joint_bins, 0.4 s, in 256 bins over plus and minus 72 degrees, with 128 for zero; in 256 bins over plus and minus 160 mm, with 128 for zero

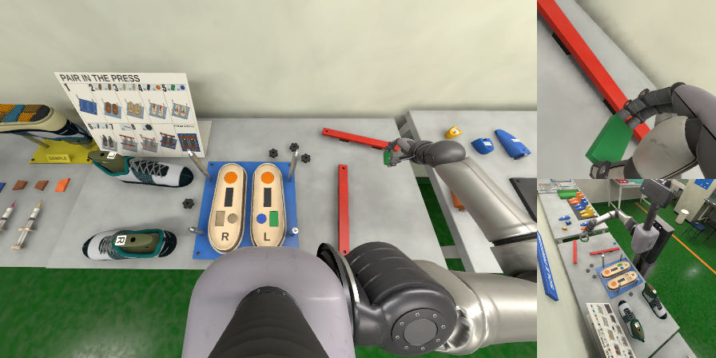R joints 127 103 43 108 -117 -48 27, 435 -429 899, 1 0 -100, 98 -19 1, 44, tips 13 10 105, 20 67 105, 5 67 105, -8 36 46. Torso joints 793. Base. Head 0 66. Camera 110 -6 1443, 41 0 -91, 0 -100 0

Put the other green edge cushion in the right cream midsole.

128 128 128 127 129 128 128 92 128 128 128 128 128 128 128 128 128 128 128 128 128 94 203 128 128 128
